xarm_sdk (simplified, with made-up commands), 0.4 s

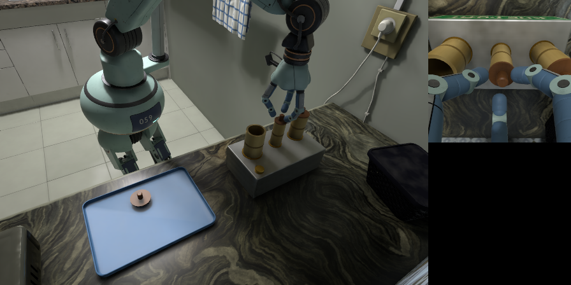R 576 96 1053, -1 0 -100, 76 65 -1, 30, tips 0 -22 146, 20 11 146, -20 11 146. Camera 806 -469 1453, -47 58 -67, 75 66 3
arm.set_servo_cartesian([576.4, 96.3, 1053.5, -179.6, -0.4, 130.9])
arm.set_gripper_position(177)
arm.move_thumb(0.0, -22.4, 146.0)
arm.move_index(20.0, 11.2, 145.8)
arm.move_middle(-20.0, 11.4, 145.8)

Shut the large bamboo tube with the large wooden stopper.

arm.set_servo_cartesian([544.0, 32.0, 1077.2, -179.6, -0.4, 130.9])
arm.set_gripper_position(192)
arm.move_thumb(0.0, -24.2, 146.9)
arm.move_index(20.5, 11.6, 146.7)
arm.move_middle(-21.7, 12.5, 145.9)
